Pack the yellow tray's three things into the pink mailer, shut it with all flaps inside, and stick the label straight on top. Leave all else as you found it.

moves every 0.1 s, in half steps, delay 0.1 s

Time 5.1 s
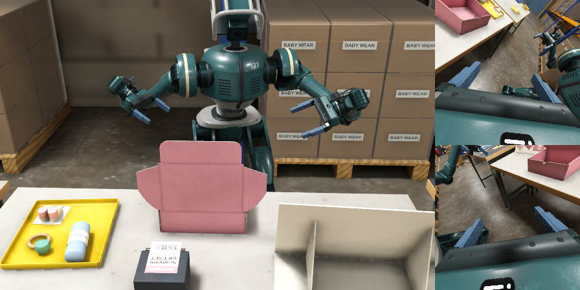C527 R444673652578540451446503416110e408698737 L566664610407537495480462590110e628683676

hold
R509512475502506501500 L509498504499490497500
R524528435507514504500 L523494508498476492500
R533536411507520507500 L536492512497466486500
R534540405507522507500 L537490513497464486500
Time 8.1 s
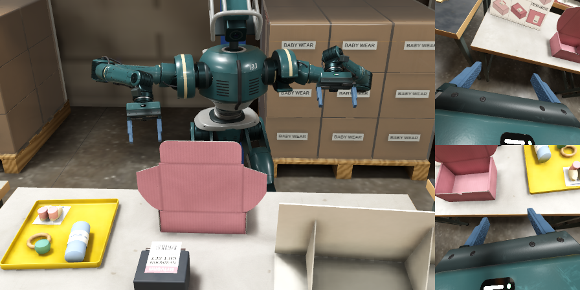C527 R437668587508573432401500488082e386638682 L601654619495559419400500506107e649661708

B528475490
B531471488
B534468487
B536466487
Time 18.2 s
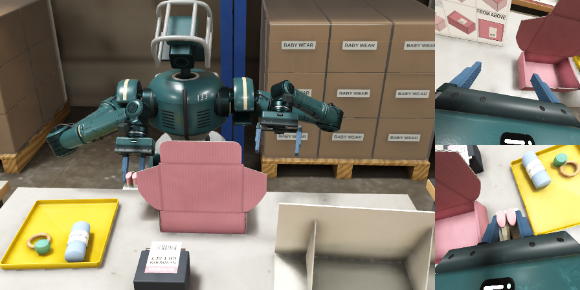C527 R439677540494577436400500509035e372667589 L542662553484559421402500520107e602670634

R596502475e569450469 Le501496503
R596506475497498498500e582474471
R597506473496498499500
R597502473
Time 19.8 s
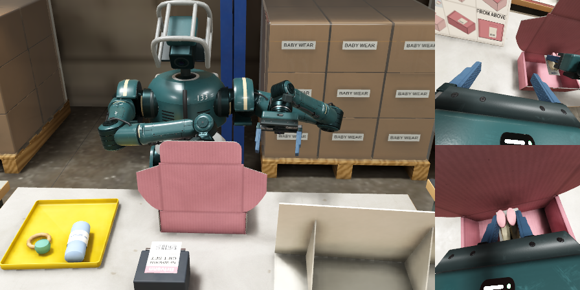C527 R489688525496573432400500506035e418659577 L543662553484559421402500520107e602670634

R501576498
R500560500
R501544503502498501531
R501524503
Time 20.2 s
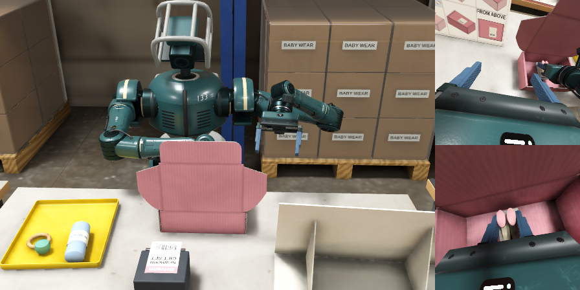C527 R489700525496573432400500505035e417665577 L543662553484559421402500520107e602670634

R500508500500500500500
hold
hold
hold
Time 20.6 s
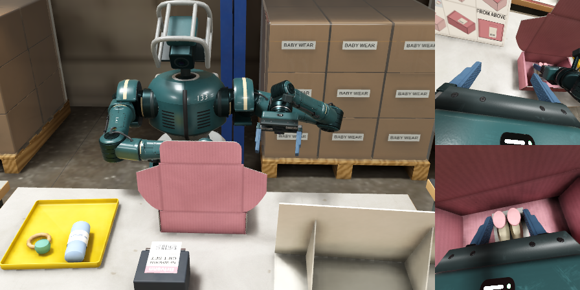C527 R489702525496573432400500505066e417667577 L543662553484559421402500520107e602670634

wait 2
R501458513
R499416526
R492402531
R477412528503502499500
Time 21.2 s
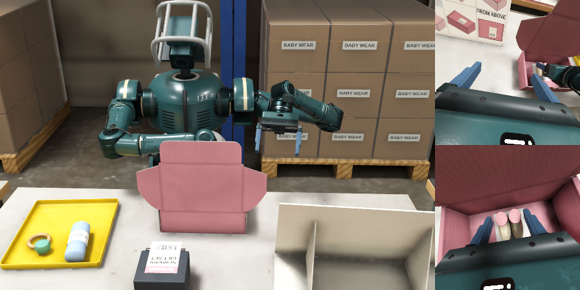C527 R489693528496573432400500505066e417662577 L543662553484559421402500520107e602670634

R447438525508502498500
R418464522516502498500
R402482517517502499500
R398490516517502499500e406480515
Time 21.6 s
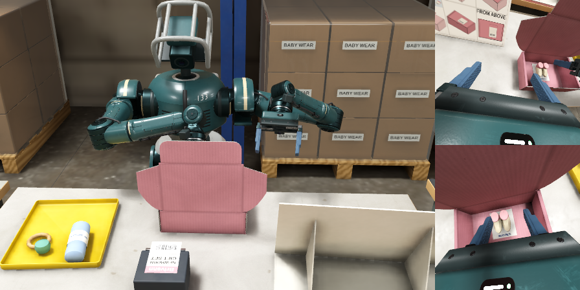C527 R475678534497578437400501506066e402656578 L542662553484559421402500520107e602670634

R396494515517502499500e405480521
R396492515517502499500e407486527
R396494515517502499500e410484534
R397494513517502499500e417484538
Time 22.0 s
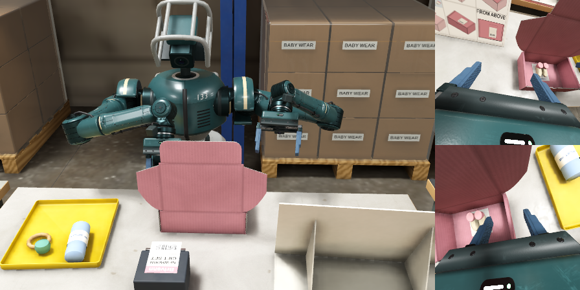C527 R453676538497585447400501507066e382652584 L542662553484559421402500520107e602670635

R397494511517502499500
R397496503516502501500
R398498490514498500500
R402500478512494501500
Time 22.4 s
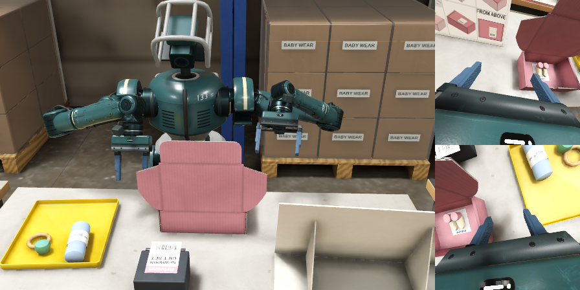C527 R430675540497590458400500507066e366652594 L543662553484559421402500520107e602670635

R406504464506488502500
R412508451502482501500
R418510443500482500500
R421512438499482502500
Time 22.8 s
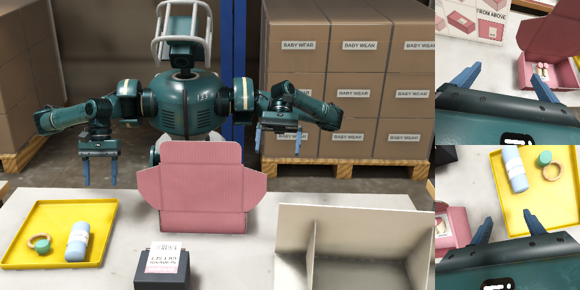C527 R410676531502592461400501497066e358655601 L543662553484559421402500520107e602670635

R423512435499482502500
R422514434499482502500
R423512435499482502500
R425512433499482502503
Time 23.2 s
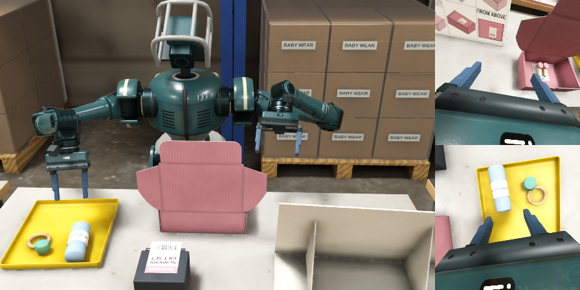C527 R393679518507592462401500483066e358657601 L543662553484559421402500520107e602670635

R425512433499482502500
R428510438499482502500
R456504461
hold
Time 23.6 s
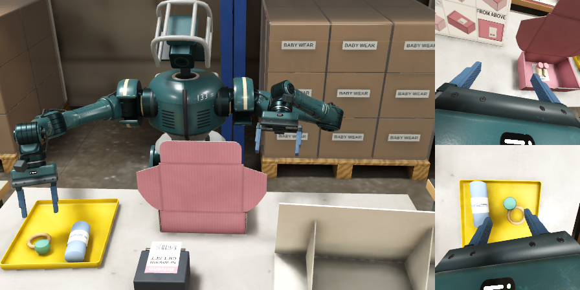C527 R378681505512592463404501471069e363656596 L542662553484559421402500520107e602670635

R501498498497500501500
hold
R501500498500500500500
hold
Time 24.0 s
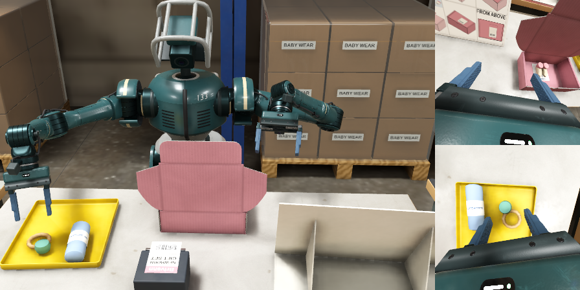C527 R377681504512592463405500470069e364656595 L542662553484559421402500520107e602670634

hold
hold
R510536492500498500500
R519572482
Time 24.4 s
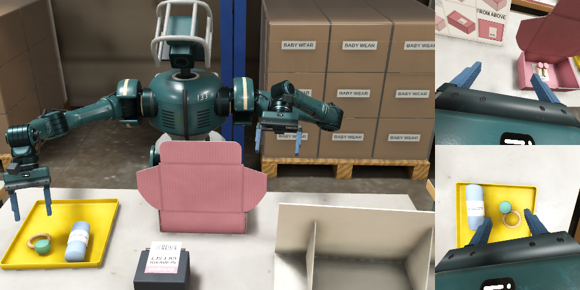C527 R377682503512592463405500470069e364657595 L543662553484559421402500520107e602670634

R519582479500498500500
R515570481500498500500
R510558485
R505546489
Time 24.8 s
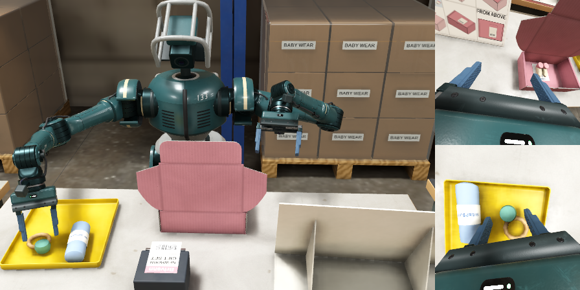C527 R381699499513592463405500468069e367663593 L543662553484559421402500520107e602670635

R502526494
hold
hold
R499498502500500500462
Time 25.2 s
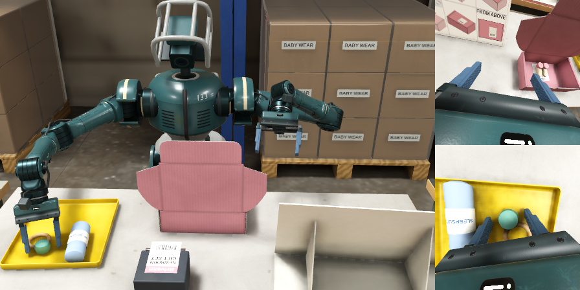C527 R381703498513592463405500468069e367665592 L543662553484559421402500520107e602670634

hold
R500500500
hold
hold
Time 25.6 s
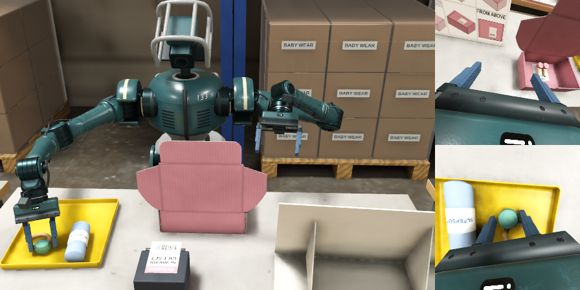C527 R381703498513592463405500468042e367665593 L543662553484559421402500520107e602670635

hold
hold
hold
R496456509
R496414521
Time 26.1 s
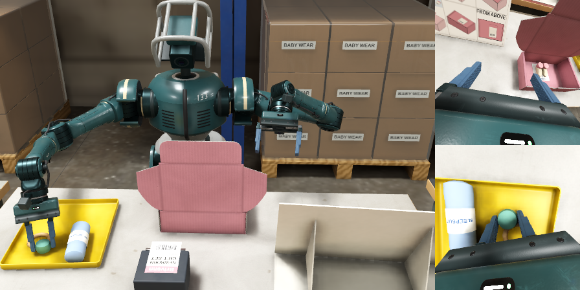C527 R381703498513592464405500468040e367665593 L542662553484559421402500520107e602670635

R506400535499502502500
R523416544500506500500
R544440556500512500500
R565466565501518498500
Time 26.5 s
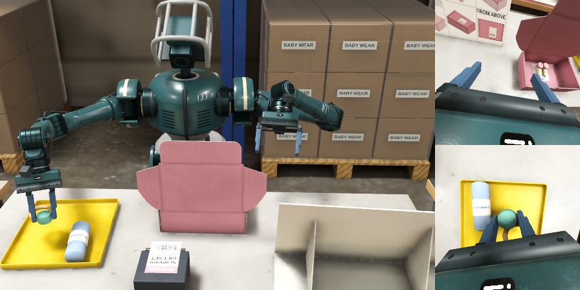C527 R384683507511592462404500471040e363658596 L542662553484559421402500520107e602670635

R576482570501520498500
R578486571501520498500
R578486571501518498500e493488507
R577488568501518498500 Le500500500
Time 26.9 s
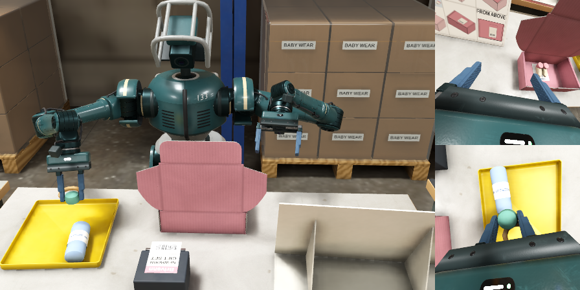C527 R400678522505592461401499486040e358657601 L542662553484559421402500520107e602670635

R578490566501520498500
R583490563503522499500
R590490553503522499500
R597496543501520498500e554480459
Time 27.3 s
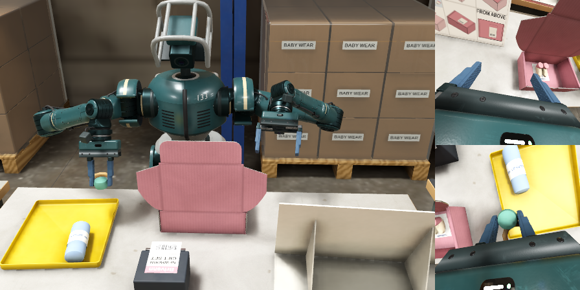C527 R420675537498592461400500504040e363654596 L543662553484559421402500520107e602670634

R599500528500520500500e564466458
R602504513500522500500e577460457
R604508499501522498500e589470456
R602510491501520498500e594464464
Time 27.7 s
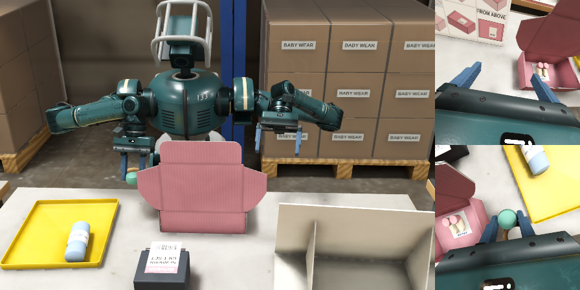C527 R443676540492592462402499520040e379647586 L543662553484559421402500520107e602670634

R601510485498518499500e596468471
R602508484498518499500
R602510484498520499500
R594508485498518499500
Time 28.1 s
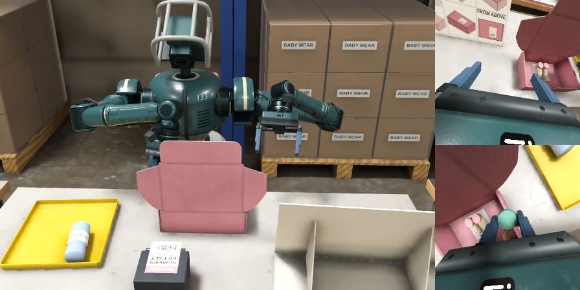C527 R465678537486592464406499535040e402642580 L543662553484559421402500520107e602670634

R559506491498510499500
hold
R498500499
R498498499500500500500
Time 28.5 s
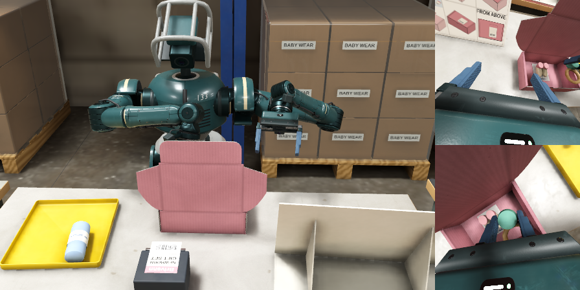C527 R472679535485592464408500539040e411642580 L542662553484559421402500520107e602670634

R500500500
hold
hold
hold
R500540493
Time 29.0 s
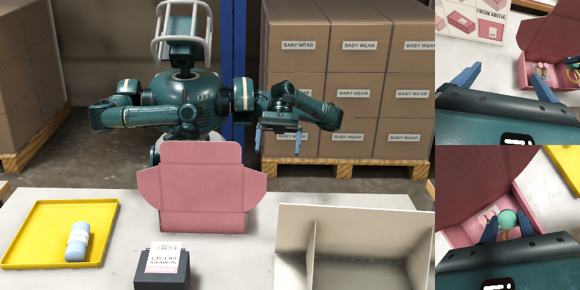C527 R472679535484592464408500539040e411642580 L543662553484559421402500520107e602670634

R500580486
R499592490
R499580497
R499564502
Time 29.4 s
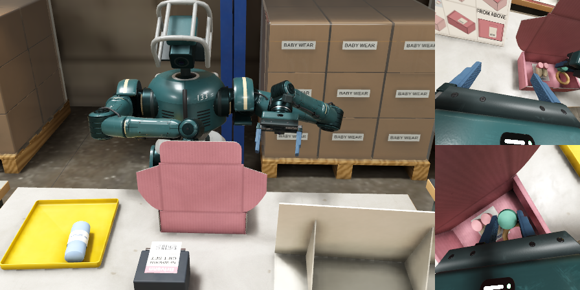C527 R472693533484592464408499539040e410649578 L543662553484559421402500520107e602670634

R499548502501500498510
R500524500501500498509
hold
hold
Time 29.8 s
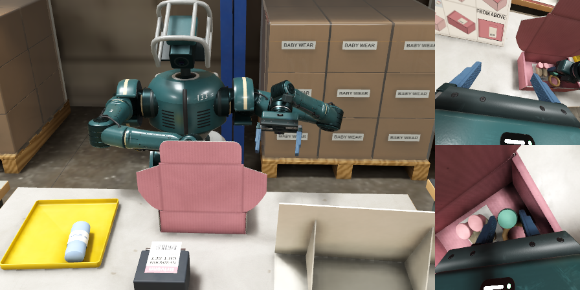C527 R472703533485592464408500539049e409654578 L542662553484559421402500520107e602670634

R502500501
hold
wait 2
R501454503
R500408507499498502500
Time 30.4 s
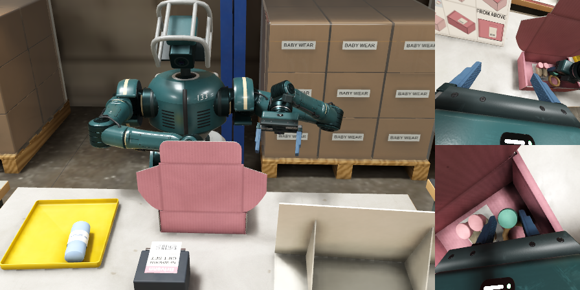C527 R472700534485592465408500539049e409653578 L542662552484559421402500520107e602670634

R488394514497496501500
R468410515497492501500
R437438516494486501500
R413464519492478502500
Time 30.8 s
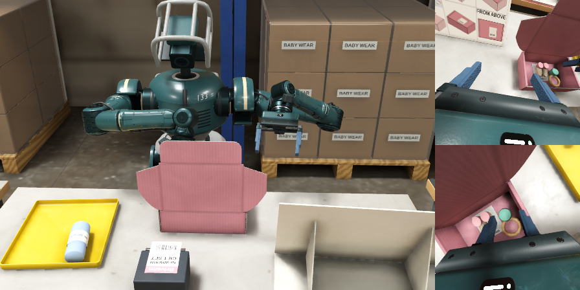C527 R465680537487591460406501533049e401643580 L543662553484559421402500520107e602670635

R400480520492474502500
R399484519492474502500
R396486515489474502500
R397488511489474502503
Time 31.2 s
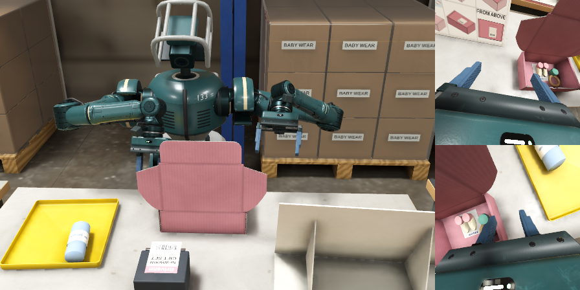C527 R443676541494587451401501513049e375644589 L543662553484559421402500520107e602670635

R398494495489474502500
R401502475489476502510
R411510450487482501500
R421514431484488499508e454524544
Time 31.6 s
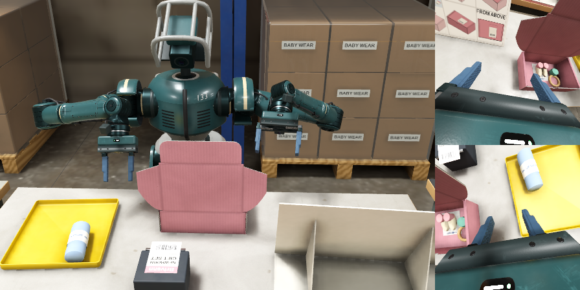C527 R422676536503582443400501496061e356651603 L542662553484559421402500520107e602670635

R433520417483492501500
R441524412483494501508
R446528409486494500500
R451524415486494500500
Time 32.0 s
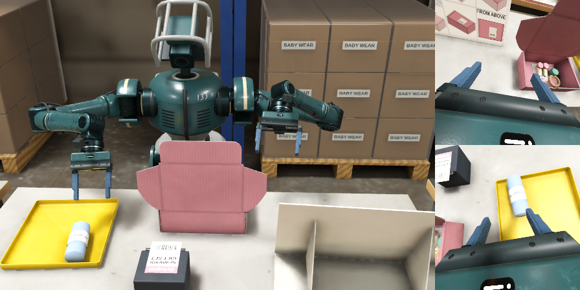C527 R409680520506576435400500491076e353654607 L543662553484559421402500520107e602670635

R471514447
R491504482496500499500
hold
hold
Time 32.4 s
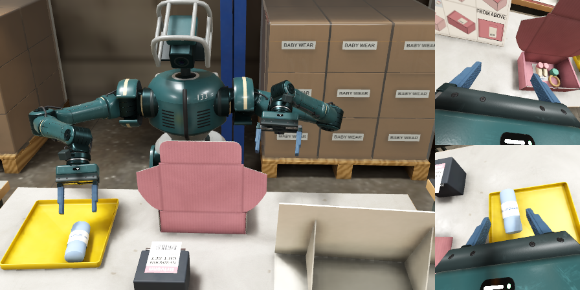C527 R404683511507572431401500489076e353657606 L543662553484559421402500520107e602670635

hold
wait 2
R504500501
hold
hold
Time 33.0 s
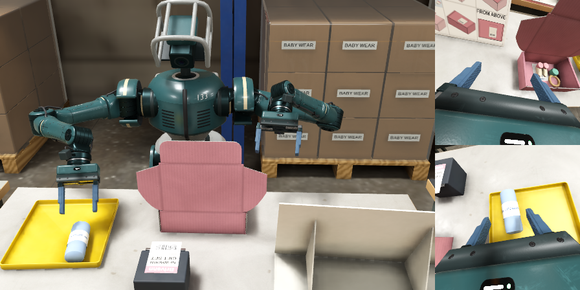C527 R404683511507572431401500489076e353657606 L543662553484559421402500520107e602670635

hold
R501532481500498500500
R501564462
R500574457
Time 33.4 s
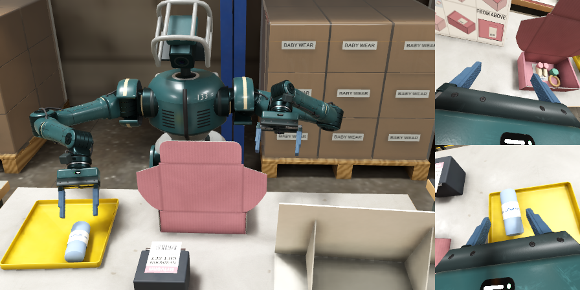C527 R404687508508572431401500488076e353658605 L543662553484559421402500520107e602670635

R501562462e518516481
R503552471
R503540478
R501522488
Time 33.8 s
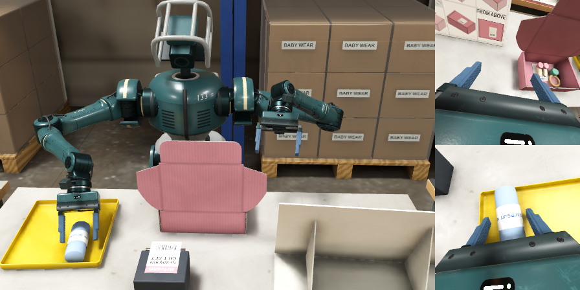C527 R405701500508572431401500488076e358664600 L543662553484559421402500520107e602670634

hold
hold
R500500500501500498462
hold
hold
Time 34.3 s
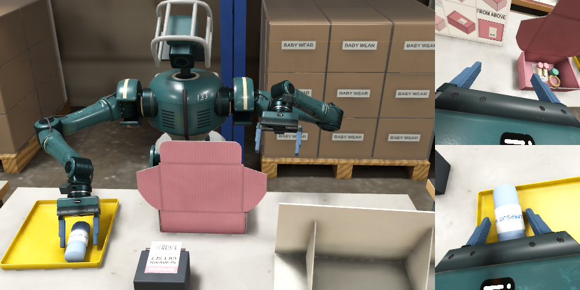C527 R405702499508572431401500488076e358664600 L543662553484559421402500520107e602670634

hold
hold
hold
hold
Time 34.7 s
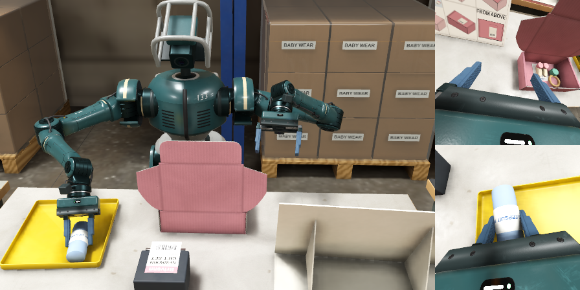C527 R405702499509572431401501488045e358664600 L543662553484559421402500520107e602670634

hold
R500500500500500500494
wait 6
R497500501
hold
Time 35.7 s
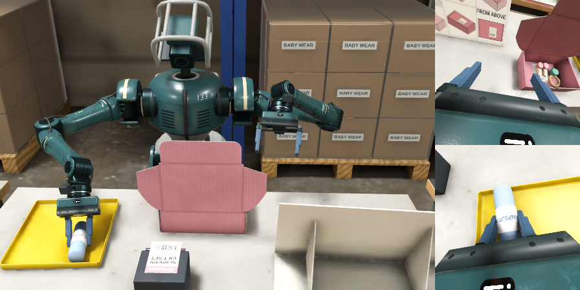C527 R405702499509572431401501488040e358664600 L543662553484559421402500520107e602670634

hold
hold
R499456512
R501412524
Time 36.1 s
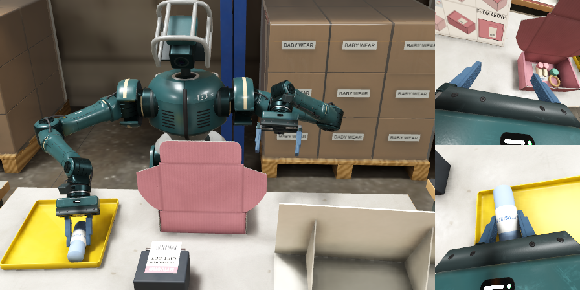C527 R404702500508572432401500488040e358664600 L543662553484559421402500520107e602670634

R507398540502500501500
R517414554504502501500
R531440573509504501500
R541462590513506502500e492470512
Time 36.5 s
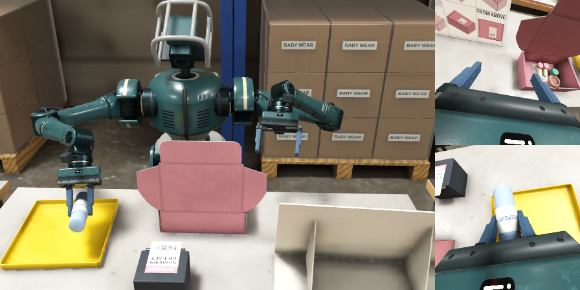C527 R407681510508573432401500489040e355657603 L542662553484559421402500520107e602670634

R545476595514508500500e498472506
R549482595514508500500e502478501
R559484592516506501500e515474488
R569486584517506499500
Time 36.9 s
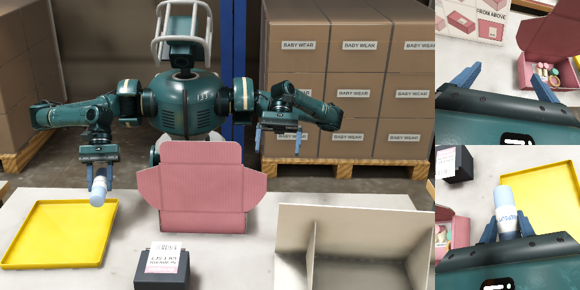C527 R419675533503581441400500495040e355650604 L542662553484559421402500520107e602670634

R583488567514506500500
R595490549512506501500
R605494527510504499500
R608496507507502500500
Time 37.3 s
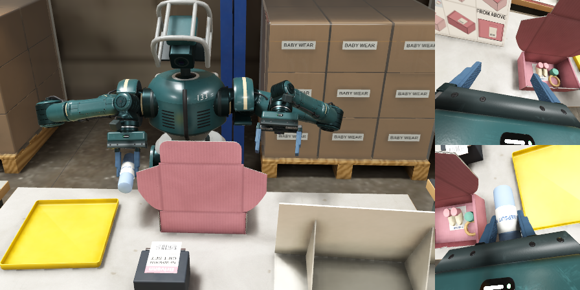C527 R439673543501586448400500499040e368645594 L543662553484559421402500520107e602670634

R608498497507502500500
R608500493507502500500e600478458
R606500492506504499500
R606498492504504501500
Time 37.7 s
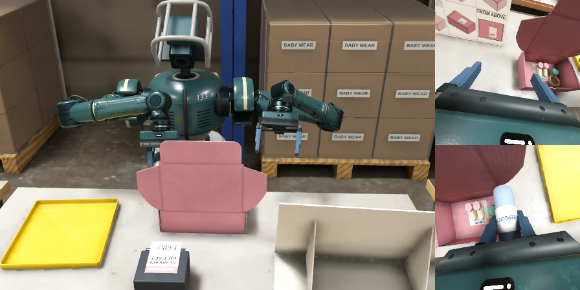C527 R460673542500588453400500501040e385641585 L543662553484559421402500520107e602670634

R608496490504502501500
R608498490506502499500
R606498489504502498500
R608498490503502499500
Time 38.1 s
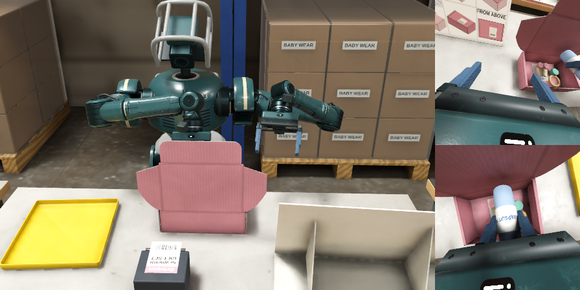C527 R483673540498591458400500503040e409639581 L543662553484559421402500520107e602670634

R608496490504502501500
R600496490504502498500
R562498493
R519498496498500499500
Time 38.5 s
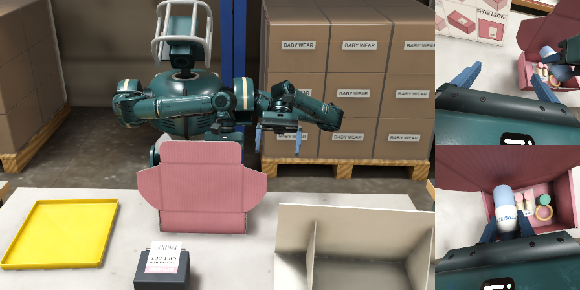C527 R506673538498592461400500505040e435638584 L543662553484559421402500519107e602670634

hold
hold
hold
hold
R500538493
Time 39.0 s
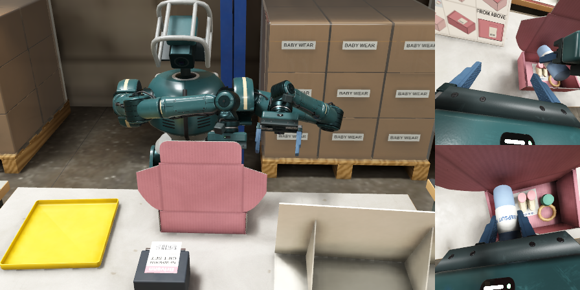C527 R506672538498592461400500505040e438638585 L543662553484559421402500520107e602670634

R500578486502498501500
R502592487
R500586493
R499574497
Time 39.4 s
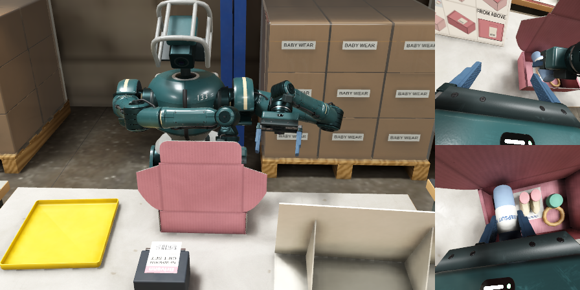C527 R506688536498592461400499504040e437647582 L543662553484559421402500520107e602670634

R499562494 L500500500
R500550493
R499538490500500500515
R499526494
